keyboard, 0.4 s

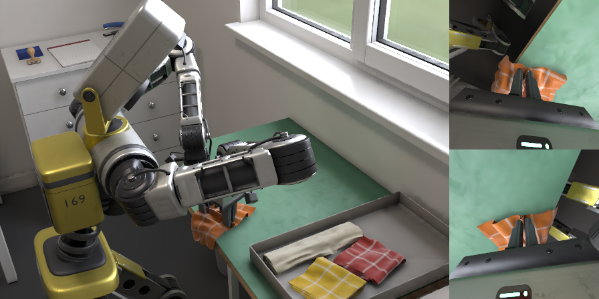R -32 855 1100, -8 99 7, -67 0 -74, 7. L -96 853 1158, 8 99 -7, 67 0 74, 8. Base. Camera 875, -3 50 86, 100 5 0

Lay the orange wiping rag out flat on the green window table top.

R> d15 f1 w15 e2 x2 L> d18 f1 w16 e2 x2
